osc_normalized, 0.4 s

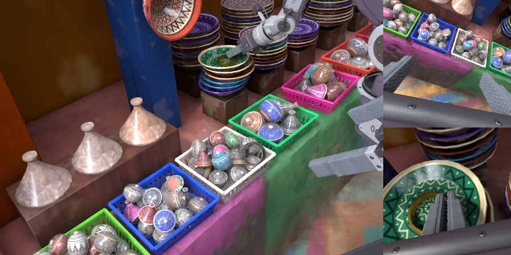R 204 -744 234, 39 -70 -60, -88 -47 -3, 6. L 368 16 453, 27 -68 -68, -87 -48 14, 110. Camera 668 335 790, -21 -78 -59, -94 32 -10

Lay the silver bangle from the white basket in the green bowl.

[0.000, 0.002, -0.005, 0.000, 0.000, 0.000, 0.53, 0.001, -0.002, 0.000, 0.000, 0.000, 0.000, -1.00]
